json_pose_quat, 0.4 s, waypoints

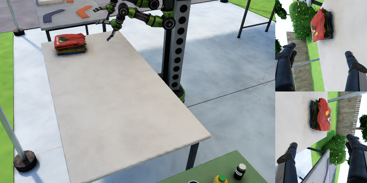R 513 -159 191, 83 28 -48, 45 16 88, 126, tips 0 -75 146, 12 74 147, -12 74 146. L 519 138 193, 82 -32 -48, -44 17 -88, 126, tips 0 75 145, 12 -74 146, -12 -74 146. Base. Camera 627 1795 912, -17 -76 -62, -97 22 0
{"right": {"position": [0.513, -0.159, 0.191], "rotation": [0.298, 0.499, 0.700, 0.415], "gripper": 0.126, "thumb": [0.000, -0.075, 0.146], "index": [0.012, 0.074, 0.147], "middle": [-0.012, 0.074, 0.146]}, "left": {"position": [0.519, 0.138, 0.193], "rotation": [0.290, -0.486, 0.709, -0.422], "gripper": 0.126, "thumb": [0.000, 0.075, 0.145], "index": [0.012, -0.074, 0.146], "middle": [-0.012, -0.074, 0.146]}, "base": [0.000, 0.000, 0.000]}

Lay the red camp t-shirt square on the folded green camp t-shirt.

{"right": {"position": [0.509, -0.160, 0.194], "rotation": [0.300, 0.498, 0.697, 0.420], "index": [0.012, 0.074, 0.146], "middle": [-0.012, 0.073, 0.147]}, "left": {"position": [0.515, 0.140, 0.196], "rotation": [0.291, -0.484, 0.709, -0.424], "middle": [-0.012, -0.073, 0.146]}}
